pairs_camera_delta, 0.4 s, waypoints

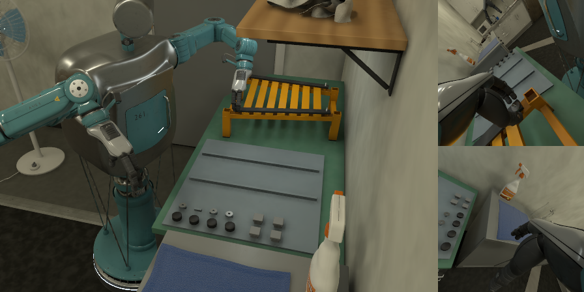R -233 68 945, 1 82 57, 69 41 -60, 96, tips 15 -12 123, 21 106 124, 4 106 125. L 72 -156 1483, 1 82 57, 16 -56 81, 30, tips 15 -24 124, 24 -69 125, 6 -69 125. Base. Camera 852, -1 -82 -57

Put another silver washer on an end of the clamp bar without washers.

R: position x=+0 y=+0 z=+0 index index_x=+0 index_y=+0 index_z=+0 | L: position x=-2 y=-16 z=-26 rotation rx=+0.0 ry=-0.2 rz=-0.2 grip=-4 thumb thumb_x=+0 thumb_y=-2 thumb_z=+0 index index_x=+0 index_y=+1 index_z=+0 middle middle_x=+0 middle_y=+2 middle_z=+0 | base forward=+0 left=+0 turn_left=+0.0
